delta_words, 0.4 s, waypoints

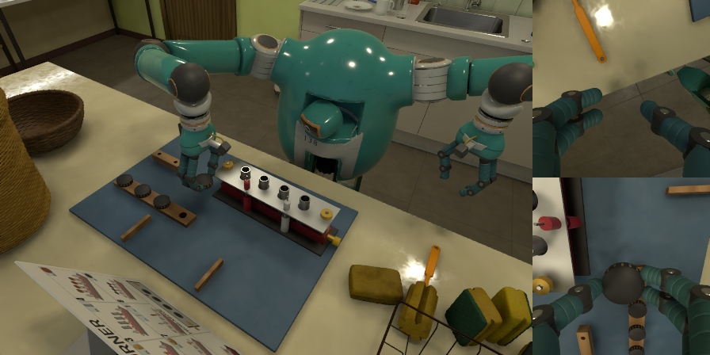R -131 519 567, 1 100 1, -53 1 -85, 36, tips 0 -26 145, 12 27 146, -12 27 147. L 437 493 543, 0 100 1, -53 -1 85, 37, tips 0 28 146, 12 -27 147, -12 -26 146. Base. Camera 683, 2 67 74, 100 -2 0

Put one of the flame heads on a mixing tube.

R right 145 up 17 near 12 tipaway 0 close 15t500511497i500492498m500490498 L right 0 close 1t500500500i500500499m500500500 B500500500
